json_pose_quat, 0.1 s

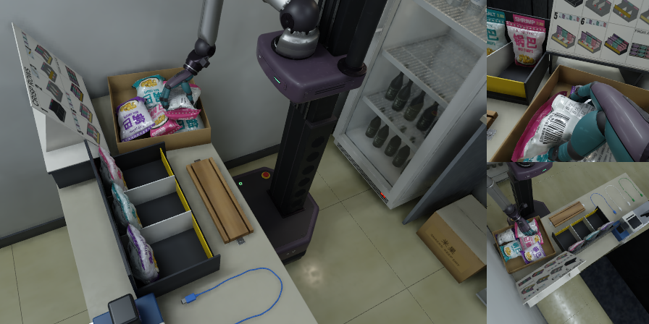R 404 -155 944, 15 45 -88, 99 -13 10, 70, tips 15 -4 124, 21 82 126, 4 80 125, -12 77 122, -28 78 109. Base. Camera 683 838 1896, -32 -55 -77, -90 42 8
{"arm": {"position": [0.404, -0.155, 0.944], "rotation": [0.123, -0.722, -0.646, -0.214], "gripper": 0.070, "thumb": [0.015, -0.004, 0.124], "index": [0.021, 0.082, 0.126], "middle": [0.004, 0.080, 0.125], "ring": [-0.012, 0.077, 0.122], "little": [-0.028, 0.078, 0.109]}, "base": [0.000, 0.000, 0.000]}

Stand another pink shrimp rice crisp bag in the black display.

{"arm": {"position": [0.402, -0.156, 0.956], "gripper": 0.066, "thumb": [0.015, -0.001, 0.124], "index": [0.021, 0.081, 0.126], "middle": [0.004, 0.079, 0.125], "ring": [-0.012, 0.076, 0.122], "little": [-0.027, 0.078, 0.109]}}
